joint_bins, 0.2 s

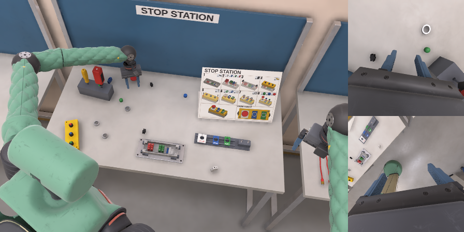R joints 128 75 -97 106 -71 116 -145, 605 -533 650, 0 0 -100, 0 -100 0, 110. L joints 75 56 -93 86 -83 77 78, 792 415 91, -17 -20 -97, -77 64 0, 50. Torso joints 840. Base. Camera 1 -429 1525, 45 31 -84, 59 -80 2

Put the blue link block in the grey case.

128 128 128 128 128 128 128 255 128 136 128 118 135 120 152 115 128 128 128 128
